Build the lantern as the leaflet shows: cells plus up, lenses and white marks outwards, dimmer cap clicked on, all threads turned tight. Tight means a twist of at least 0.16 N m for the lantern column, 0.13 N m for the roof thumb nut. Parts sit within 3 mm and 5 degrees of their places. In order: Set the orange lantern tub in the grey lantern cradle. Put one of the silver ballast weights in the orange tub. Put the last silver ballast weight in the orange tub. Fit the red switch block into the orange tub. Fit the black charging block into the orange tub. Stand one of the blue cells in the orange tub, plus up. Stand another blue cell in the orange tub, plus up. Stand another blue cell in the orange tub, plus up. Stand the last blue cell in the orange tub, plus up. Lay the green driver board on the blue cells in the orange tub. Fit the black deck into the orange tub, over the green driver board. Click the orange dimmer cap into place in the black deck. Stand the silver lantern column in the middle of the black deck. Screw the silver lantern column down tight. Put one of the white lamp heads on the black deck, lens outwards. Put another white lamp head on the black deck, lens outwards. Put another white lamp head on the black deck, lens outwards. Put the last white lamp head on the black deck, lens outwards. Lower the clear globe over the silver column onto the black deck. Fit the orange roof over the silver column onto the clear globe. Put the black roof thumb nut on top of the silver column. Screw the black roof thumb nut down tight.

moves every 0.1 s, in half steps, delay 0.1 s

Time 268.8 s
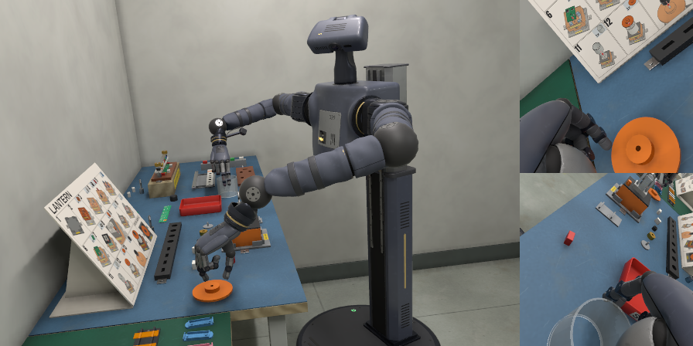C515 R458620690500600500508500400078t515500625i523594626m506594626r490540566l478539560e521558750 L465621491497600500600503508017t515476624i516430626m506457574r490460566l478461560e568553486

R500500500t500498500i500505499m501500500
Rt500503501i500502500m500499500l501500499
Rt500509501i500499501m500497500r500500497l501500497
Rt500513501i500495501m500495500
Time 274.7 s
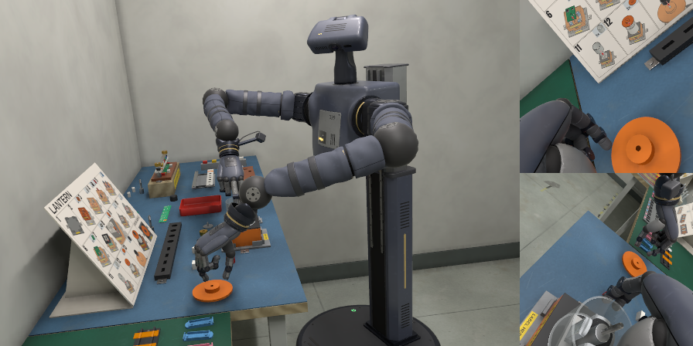C515 R477605571500600500508500400076t515502625i524594626m506593625r490543556l478541551e458541672 L465621491497600500600503508017t515476624i516430626m506457574r490460566l478461560e568553486

hold
Lt500502500i500498500
Lt500509501i499490501
Lt500521502i499477501
Lt500530499i500473499
Lt500527497i501476496
hold
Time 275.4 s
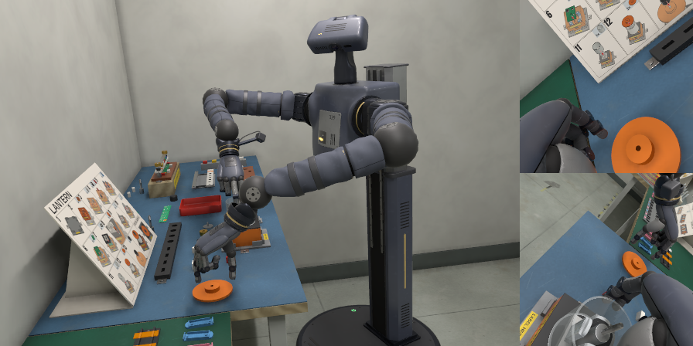C515 R477605571500600500508500400076t515502625i524594626m506593625r490543556l478541551e458541672 L465621491497600500600503508056t515501625i515404626m506457574r490460566l478461560e568553486

Li500494498
hold
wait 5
R502498501t501509500m500494500 L499502502t500494502i500505502
Rt500504500i500499500m500497500 L497504503t500485501i500517499
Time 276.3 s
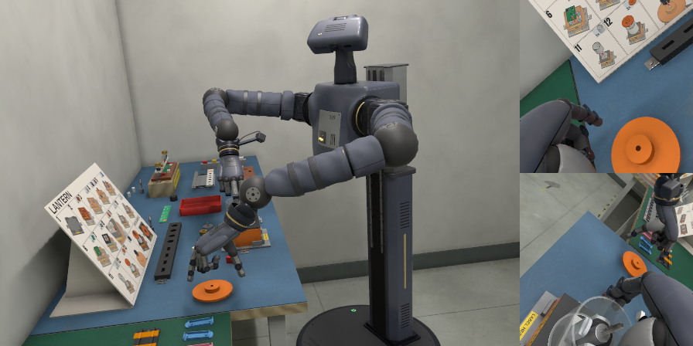C515 R477605572500600500508500400076t515502625i524594626m506593625r490543556l478541551e458541672 L465622491497600500600503508070t515511623i515396624m506457574r490460566l478461560e568553486

R500498500t500499500i500501500m500501500 L497504503t500485500i500518496
R500496500t500498500i500502500m500502500 L497502503t500490498i500513492
R500484500t500497500i500503500m500503500e503484500 Lt500493493i501512484
R499468502t500496500i500504500m500504500 L500500503t501489486i501510488
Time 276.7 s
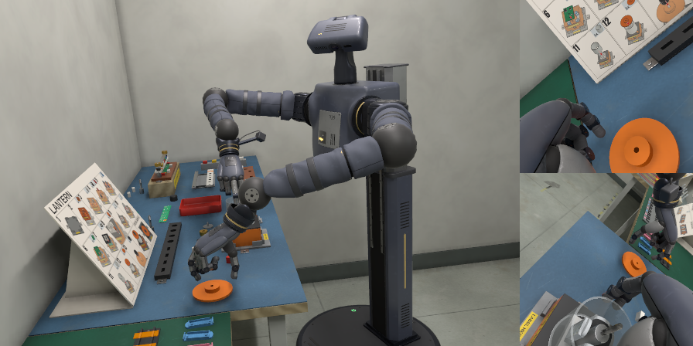C515 R477604572500600500508500400081t515499625i524596626m506596625r490543556l478541551e458539672 L464622491497600500600503508042t515494622i516418615m506457574r490460566l478461560e567553487

R493452512t500493500i500505500m500508500r500499502l500500502 L500500503t501490485i500503493
R482442529t500493500i500505500r500498506l500499503 L499502502t500492491i499498500
R464452556500498500500r500499505l501498506 L499502502t499498499i501504499m500500499l501500499
R448472579l500499504 Lt500498498i501502499m500499500l501500500
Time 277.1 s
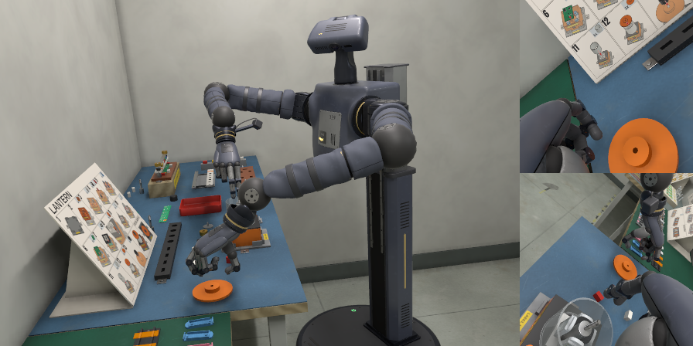C515 R473593578499600500509500400096t515491624i524601626m506603625r490541561l478540554e460536681 L464623492497600500600503508029t516484609i516423609m506457574r490460566l479461559e567553487

R441488591r500500502e517514594 L497500503t500500499i500501500m500500499
R438496594500498500500t500499500i500502499r500500502l500500502e522518590 L497502503t501495497i500503499m500500498r500500498l500500499
R438500592t500499500r500500502e525520583 Lt500502500i500501499m500500501r500500501l500501500
R438504592503498500500r500500502 L499504502t500500499i500499500m500500501r500500501
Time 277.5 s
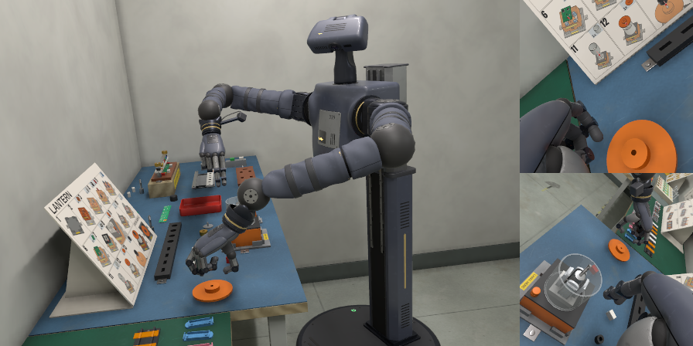C515 R460592598499600499510499401096t515491624i524599626m506603625r490541563l478540558e464540701 L464623492497600500600503508025t516481607i517427607m506456573r490460565l479461559e566554487

R438508592503498500500l501500501 L491512511l500500501
R438510592r500499501l501500501 L486524520i500499500
R438512592500498500500r500499501 L486538520t500499500
R439512590r500499501l500500501e530512548 L489544514
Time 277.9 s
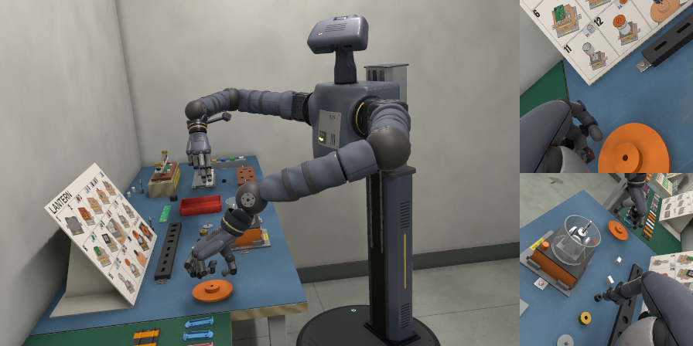C515 R447593618499600499511499401096t515490624i523599626m506603625r490541565l479539559e471546715 L462628495498600500600502508027t516482606i516425607m506456574r490460566l479461560e563556488

R441514591501498498500 L495538506
R439512590 L500528503
R439516590502498501500 L501516498
R439518590502496501500 L500506500
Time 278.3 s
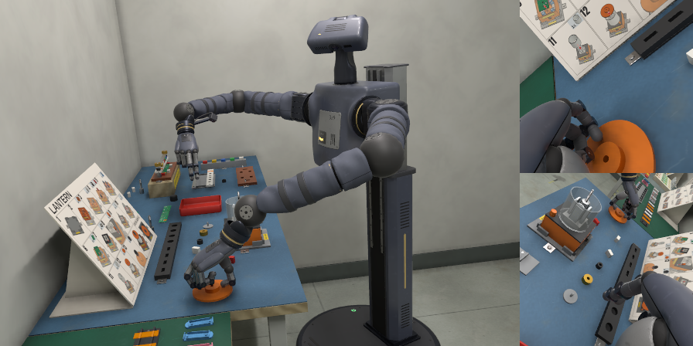C515 R434597638500600499513499401096t515490624i523599626m506603625r490540566l478539559e477549723 L461634496498600500600502508026t516482607i516425607m506456574r490460566l479461560e561559488

R441518591
R441520591e508504509
R439520590e500504503
R439522590502498501500e497502495
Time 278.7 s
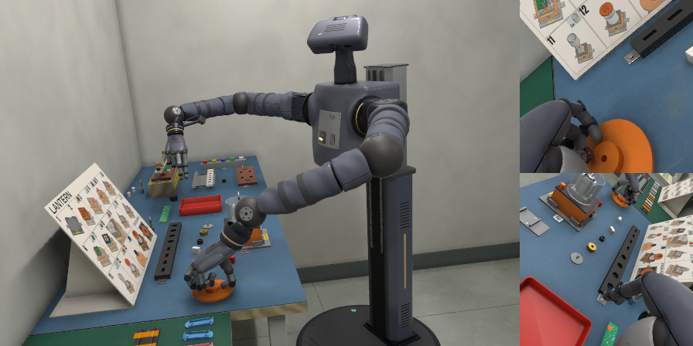C515 R421601658500600499514499401096t515490624i523599626m506603625r490540566l478539559e479551726 L461634496497600500600503508026t516482607i516425607m506456574r490460566l479461560e561558488

R441526588
R439526587500498500500
R442532587501498498500
R446538582503498500500
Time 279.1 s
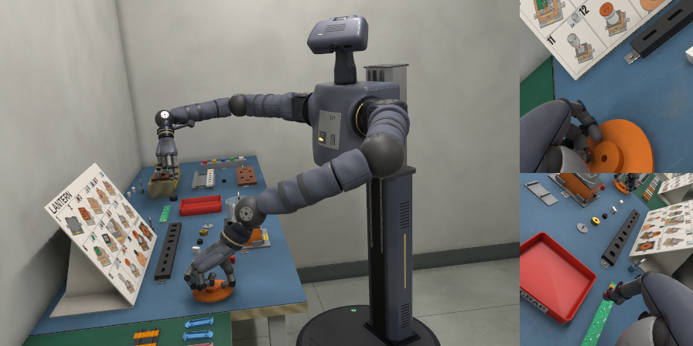C515 R408607677500600499516499401096t515490624i523599626m506603625r490540566l478539559e475553722 L461634496497600500600503508026t516482607i516425607m506456574r490460566l479461560e561559488

R457544563502498501500
R473548540
R488532518
hold
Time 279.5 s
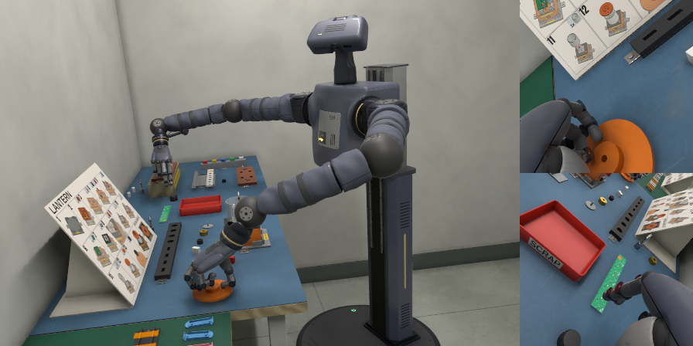C515 R402616687500600499517499401096t515490624i523599626m506603625r490540566l478539559e471557715 L461635496497600500600503508026t516482607i516425607m506456574r490460566l479461560e561559488

R500498500
hold
Lt501496500i500504501
Lt501488500i501511501
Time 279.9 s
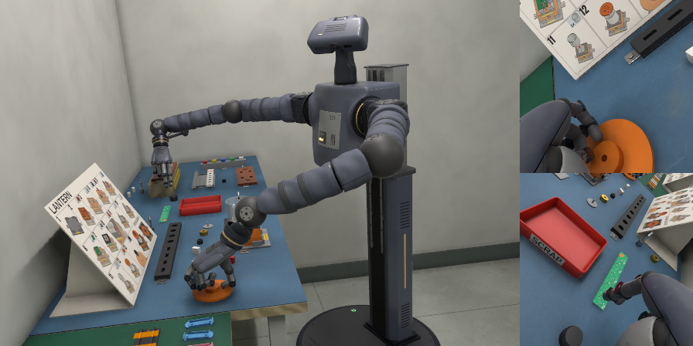C515 R402616687500600500517500401096t515490624i523599626m506603625r490540566l478539559e471557715 L461634496497600500600503508026t516481607i516425607m506456574r490460566l479461560e561559488

L500502500t501489500i501511501
R500500500 Lt500495500i500501499
Lt500502498i501503497m500500499r500500499l500500499
Lt500500497i501506496m500500497r500500497l500500497
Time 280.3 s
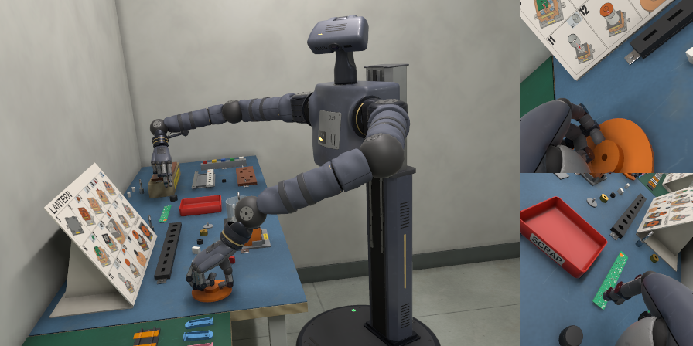C515 R402616687500600500517500401096t515490624i523599626m506603625r490540566l478539559e471557715 L461635496497600500600503508019t516476607i517429608m506456574r490460566l479461560e561559488

Lt500497498i501508497l501500497
Li501506498m500500497r500500497
Lt501493499i501507499m500500497r500500497l501499497
L500492500i501507498m500500497e500488500
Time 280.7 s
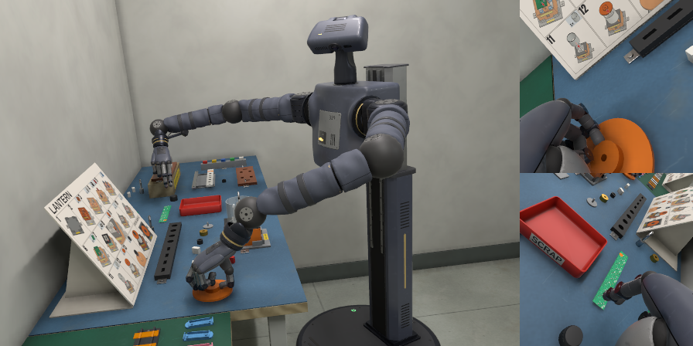C515 R402616687500600500517500401096t515490624i523599626m506603625r490540566l478539559e471557715 L461635496497600500600503508019t517477606i517431607m506456570r490460562l479461556e561559488

L500486500m500500497r500500497l500500498
L499476502m500500497r500500497l500500498
L502468501
L500448500m500500497r500499497l500499498
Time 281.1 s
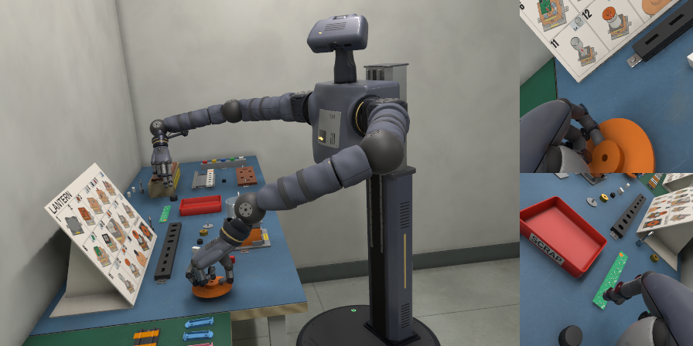C515 R402616687500600500517500401096t515490624i523599626m506603625r490540566l478539559e471557715 L461630496497600500600503508018t517477607i517431608m506456566r490460559l479460553e562556488

L502436504
L506426528
L511424556m500499498r499499499l500499499
L516432575e508468499
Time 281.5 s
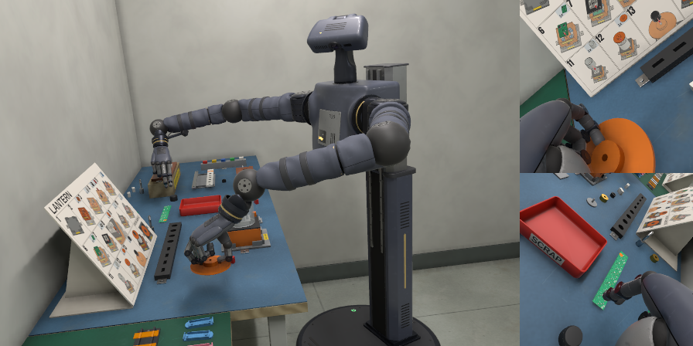C515 R402616687500600500517500401096t515490624i523599626m506603625r490540566l478539559e471557715 L462615502497600500600503508018t517477607i517431608m506456564r490459557l478459552e565550487

L517444584e504468501
L518452589r500498499
L519458593
L518460595
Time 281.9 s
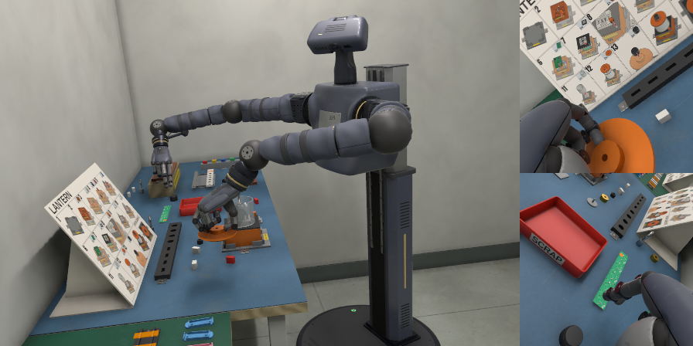C515 R402616687500600500517500401096t515490624i523599626m506603625r490540566l478539559e471557715 L467604521497600500600503508019t517477607i517431608m506455563r490457556l478458551e564545488

L518462595
L520466596e469474513
L521468597e465472515
L521470597e454476522
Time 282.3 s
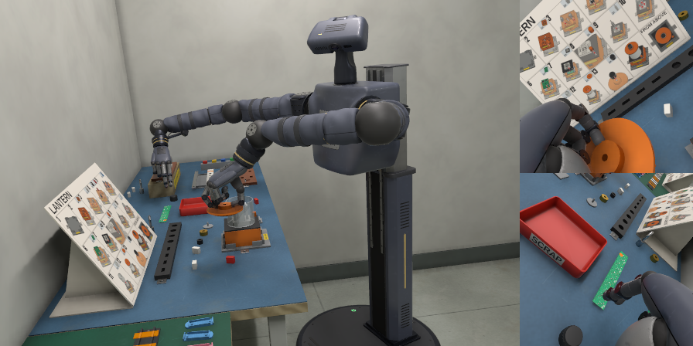C515 R402616687500600500517500401096t515490624i523599626m506603625r490540566l478539559e471557715 L470597539497600500600503508019t517477607i517431608m506455563r490457556l478458551e560541490

L518474598e447476527
L520480596e443476531
L518484592e444476534
L516492575e452484530
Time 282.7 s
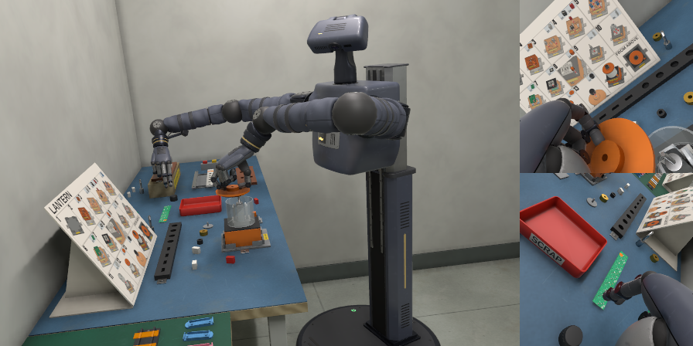C515 R402616687500600500517500401096t515490624i523599626m506603625r490540566l478539559e471557715 L475592563497600500600503508019t517477607i517431608m506455563r490457556l478458551e546535497

L513504554e462490528
L507514529e476500517
L502518510
L502514501
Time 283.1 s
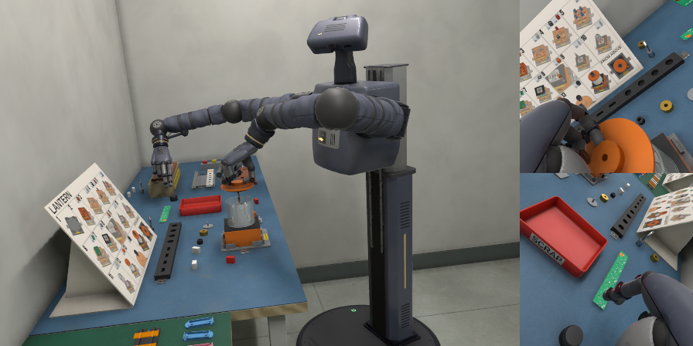C515 R402616687500600500517500401096t515490624i523599626m506603625r490540566l478539559e471557715 L477593571497600500600503508019t517477607i517431608m506455563r490457556l478458551e541534501

hold
hold
hold
L500502500501500498500
L500506500503500497500
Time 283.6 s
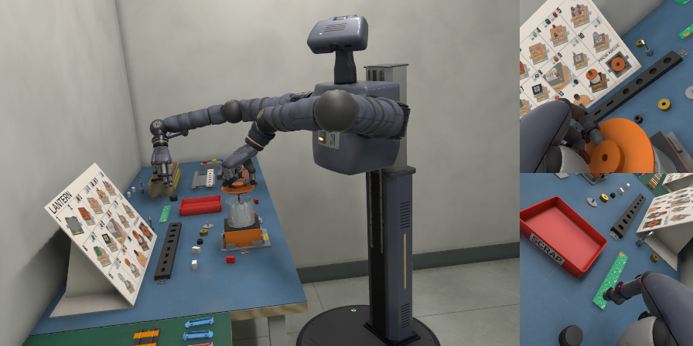C515 R402616687500600500517500401096t515490624i523599626m506603625r490540566l478539559e471557715 L477595571498600500600502508019t517477607i517431608m506455563r490457556l478458551e540535501

L500508500504500495500
L500506500
L500504500
L501504498
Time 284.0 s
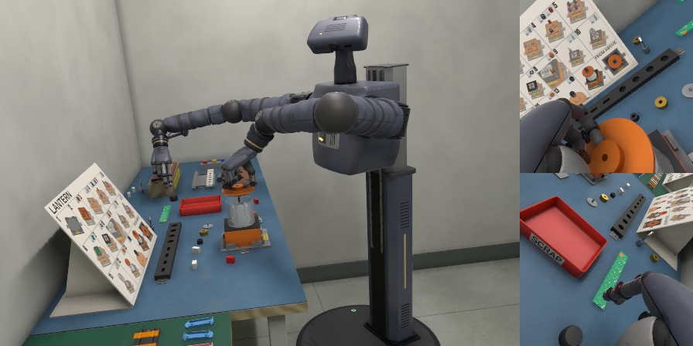C515 R402616687500600500517500401096t515490624i523599626m506603625r490540566l478539559e471557715 L477596571500600502600500508019t517477607i517431608m506455563r490457556l478458551e540536501

L501506498
L500508500t499494497i501507498
L500508500
L500510500
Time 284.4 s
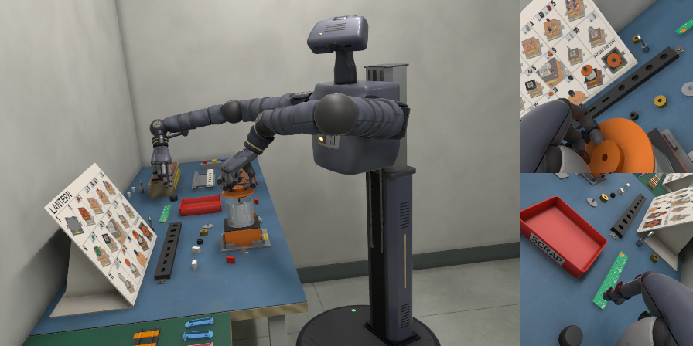C515 R402616687500600500517500401096t515490624i523599626m506603625r490540566l478539559e471557715 L477598571500600502600500508019t517477607i517431608m506455563r490457556l478458551e540537500

L500510500
L502510501
L502512501
L500512500
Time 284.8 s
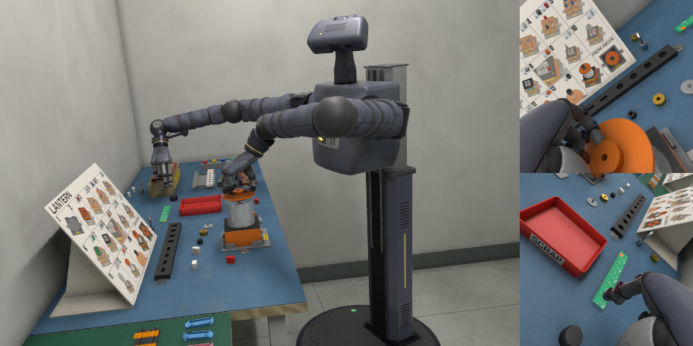C515 R402616687500600500517500401096t515490624i523599626m506603625r490540566l478539559e471557715 L477601571500600502600500508019t517477607i517431608m506455563r490457556l478458551e539539500

L500510500
L500510500
L501512498
L501510498
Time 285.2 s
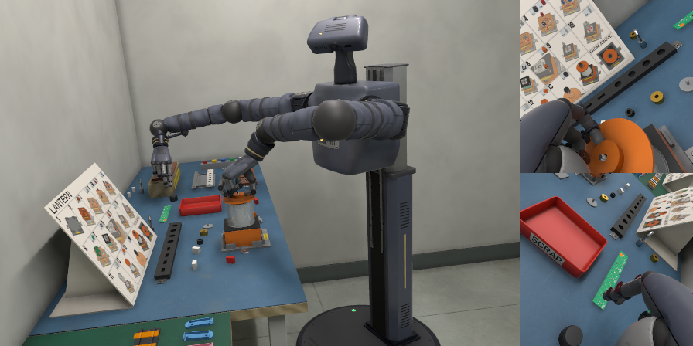C515 R402616687500600500517500401096t515490624i523599626m506603625r490540566l478539559e471557715 L477603571500600502600500508019t517477607i517431608m506455563r490457556l478458551e539540500

hold
hold
R502502501t500503501m500499500 Lt500495498
R503504500t500511501i500496499m500490500 Lt500498499i501503499
R501504498t500513500i500494499m500488500 L500498500t500501500i500499500
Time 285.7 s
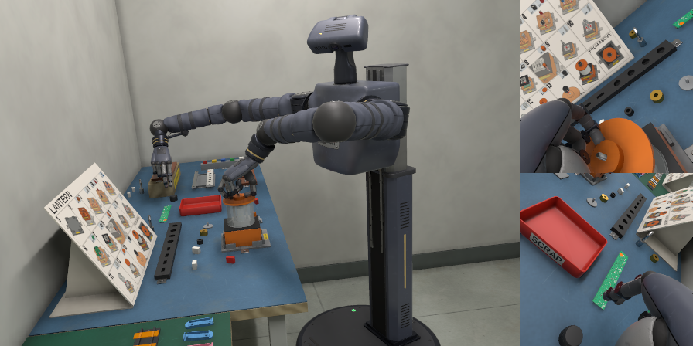C515 R402616688500600500517500401094t515492624i523599627m506603625r490540566l478539559e471557715 L477604571500600502600500508019t517477607i517431608m506455563r490457556l478458551e539541500

R501504498i500493499m500488500 L500496500t500502500i500498500
Rt500508499i500492499m500488500 L500486500t499503500i499498500
R502502501t500513500i500490500m500488500 L501474498t499504500i499497500
R502502501t500513500i500489500m500488500 L509464486t499506500i499493499m500501504r500501502l500501502
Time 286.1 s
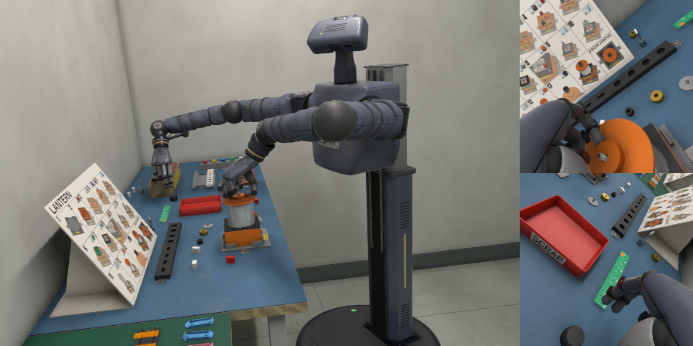C515 R402617687500600500517500401069t515505624i523590626m506588625r490540566l478539559e471558715 L477602571500600502600500508022t517479607i517429608m506455563r490457556l478458551e539540500

R503504500t500505500i500489500m500495500 L516458471498502499500m500502507r500502506l501503503e538472482
Rt500503500i500496500m500496500 L529462446t500502500m500502507r500501503l501502505e566478466
R501502498t500499500m500499500 L539470424500504500500i500499500m500500506r500501506e594492455
R501502498t500505499i500499499m500496499r500500499l500500499 L545478413m500499505r500501505l500500502
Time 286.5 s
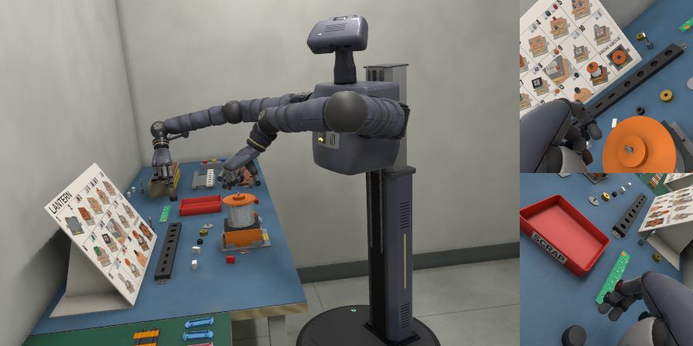C515 R402618687500600500517500401047t515516624i523578626m506577625r490540566l478539559e471558716 L482594562500600501600500507029t516484607i516422607m506457570r490458560l479461555e553535493

R503504497t500502500i500498500m500499500r500500501l501500500 L547482411500504500500l500500502
R507520498t500503500i500498500m500498500r500501500 L545486413498504499500
R510536498t500500501m500501500r500500501l500500501 L544490415498504499500r500500501l500500502
R508548499 L544492415500504500500
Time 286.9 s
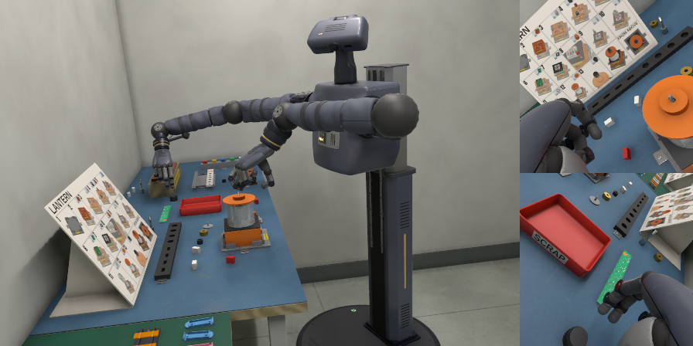C515 R403620687500600500517500401043t515518624i523576625m506575625r490540566l479539559e471559716 L490590545500600501600500504030t516484607i516422607m506456574r490459565l478461557e571538487

R504550498e499514494 L547492411500504500500l501500502
R504542498e494510492 L547494411500504500500
R500530500 L544498415498504499500
R500516500 L538502425498504499500
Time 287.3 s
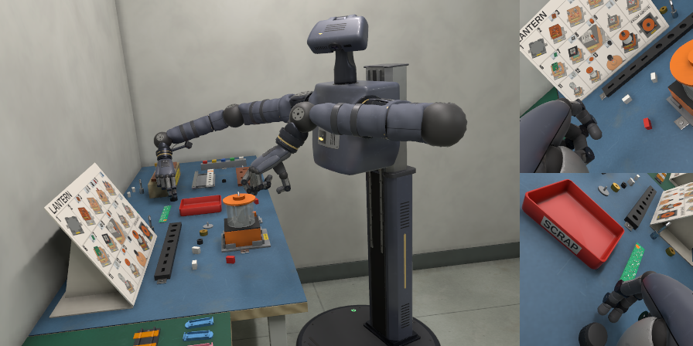C515 R404630686500600500517500401043t515518625i523576625m506576625r490540566l478539560e471562715 L501589524500600501600500501030t516484607i516422607m506456574r490459566l479461560e599546486

L531502440
L518500466
hold
hold
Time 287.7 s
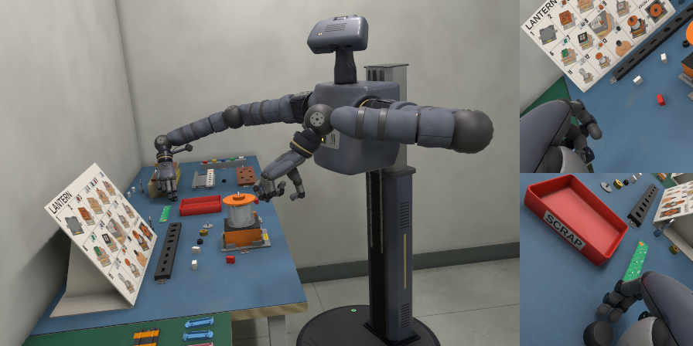C515 R404632686500600500517500401043t515518625i523576625m506576625r490540566l478539560e471563715 L507589513500600501600500499030t516484607i516422607m506456574r490459566l479461560e607549487

hold
hold
R502502501t500505499i500496500m500496500
Rt500513499i500488500m500489500
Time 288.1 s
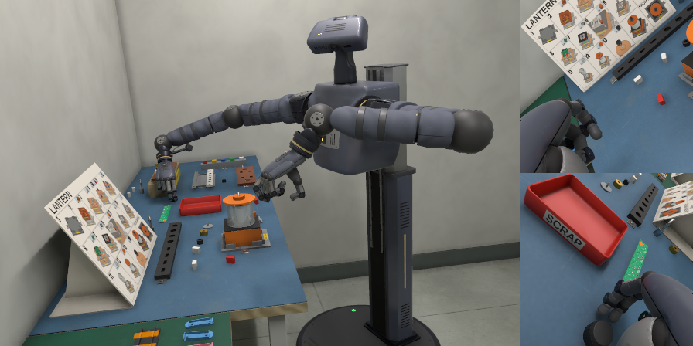C515 R404632686500600500517500401043t515518625i523576625m506576625r490540566l478539560e471563715 L506589513500600500600500499030t516484607i516422607m506456574r490459566l479461560e606549487

R500502500i500488500m500489500
Rt500501500i500498500m500498500
Rt500503499i500499499m500499499r500500499l501500499
Rt501510497i499497498m500497498r500500497l501500497
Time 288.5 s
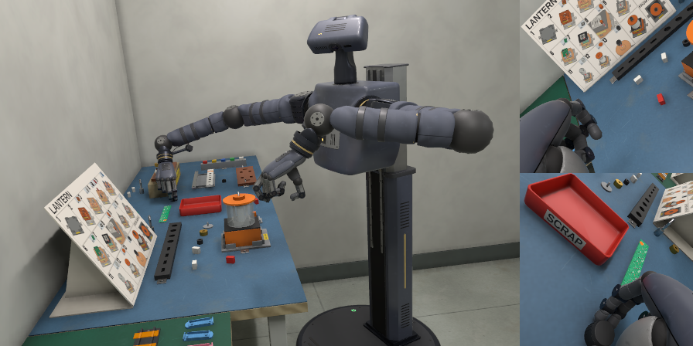C515 R404632687500600500517500401027t515526624i524567626m506568625r490540566l478539560e471563715 L506589513500600500600500499030t516484607i516422607m506456574r490459566l479461560e606549487

Rt501513497i499494498m500494498
R500498500r500500497l501500497
R500486500i500493499r500500497l500500498
R500468500m500494498r500500497l500500498
